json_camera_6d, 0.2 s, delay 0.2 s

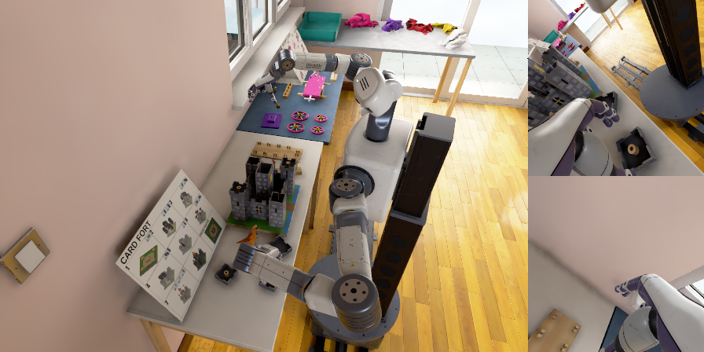R -6 -354 1614, 2 75 66, -97 -14 19, 96, tips 15 -13 123, 24 104 125, 6 106 125, -10 40 66, -21 39 60. L 21 315 1143, 2 76 65, -45 59 -67, 73, tips 15 -3 125, 24 -91 126, 7 -91 125, -10 -40 66, -21 -39 60. Base. Camera 1060, -2 -76 -65
{"right": {"position": [-0.006, -0.354, 1.614], "rotation": [-0.234, 0.642, -0.730, -0.972, -0.140, 0.189], "gripper": 0.096, "thumb": [0.015, -0.013, 0.123], "index": [0.024, 0.104, 0.125], "middle": [0.006, 0.106, 0.125], "ring": [-0.010, 0.040, 0.066], "little": [-0.021, 0.039, 0.060]}, "left": {"position": [0.021, 0.315, 1.143], "rotation": [0.894, 0.276, -0.352, -0.447, 0.594, -0.669], "gripper": 0.073, "thumb": [0.015, -0.003, 0.125], "index": [0.024, -0.091, 0.126], "middle": [0.007, -0.091, 0.125], "ring": [-0.010, -0.040, 0.066], "little": [-0.021, -0.039, 0.060]}, "base": [0.000, 0.000, 0.000]}

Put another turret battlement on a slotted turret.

{"right": {"position": [-0.006, -0.354, 1.614], "rotation": [-0.234, 0.642, -0.730, -0.972, -0.140, 0.188], "gripper": 0.096, "thumb": [0.015, -0.013, 0.123], "index": [0.024, 0.106, 0.124], "middle": [0.006, 0.107, 0.125], "ring": [-0.010, 0.041, 0.065], "little": [-0.021, 0.039, 0.060]}, "left": {"position": [0.021, 0.319, 1.146], "rotation": [0.895, 0.278, -0.350, -0.446, 0.591, -0.672], "gripper": 0.074, "thumb": [0.015, -0.003, 0.125], "index": [0.024, -0.092, 0.126], "middle": [0.007, -0.091, 0.125], "ring": [-0.010, -0.040, 0.066], "little": [-0.021, -0.039, 0.060]}, "base": [0.000, 0.000, 0.000]}
